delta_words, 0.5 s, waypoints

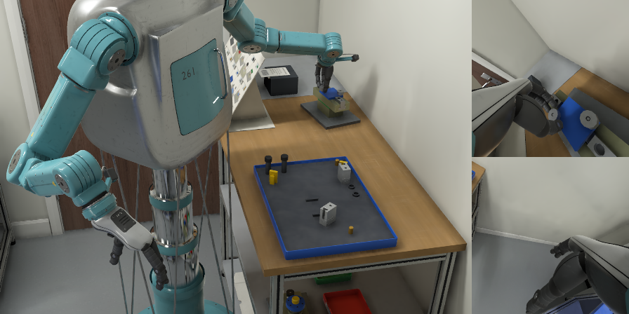R -196 795 892, 0 100 0, 86 0 -51, 96, tips 15 -12 123, 21 106 124, 4 106 125. L 307 931 2018, 1 100 0, 19 0 -98, 27, tips 15 -26 124, 24 -68 125, 6 -68 125. Base. Camera 1888, 0 52 85, 100 1 0

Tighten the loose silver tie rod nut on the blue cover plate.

R right 0 L up 1 near 1 ccw 20 tipleft 1 open 1t500500500m500500500
